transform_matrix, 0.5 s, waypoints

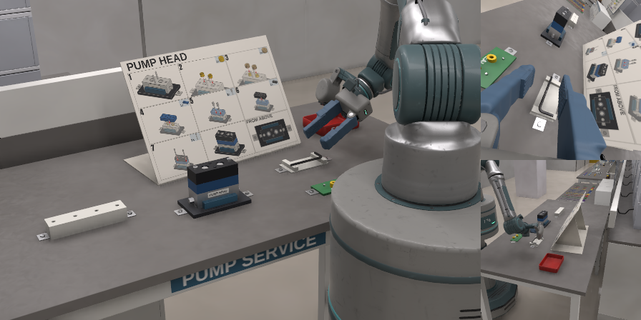R 580 -21 86, -13 86 -49, 93 28 24, 45. Base. Camera -852 577 675, 88 -26 -39, -30 -95 -3
matrix: -0.341 0.931 -0.134 0.580 0.426 0.280 0.860 -0.021 0.838 0.236 -0.492 0.086; gripper: 0.045
base: 0.000 0.000 0.000

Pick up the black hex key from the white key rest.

matrix: -0.279 0.956 -0.091 0.582 0.405 0.203 0.892 -0.020 0.871 0.212 -0.444 0.067
